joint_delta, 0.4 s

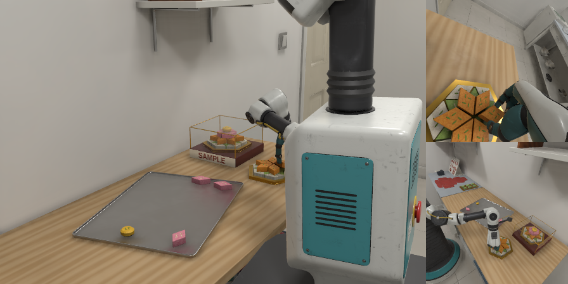R joints 41 54 48 15 -99 89, 355 -738 58, 13 17 -98, -57 -79 -21, 16, tips 15 26 125, 15 70 125, 7 44 67, -10 42 59, -22 40 54. Torso joints 315. Base. Camera -116 653 610, 45 -84 -32, -88 -47 -2

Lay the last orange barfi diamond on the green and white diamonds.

R514489474484517495497t500501500i500499500m500500500r500500500l500500500 B500500500
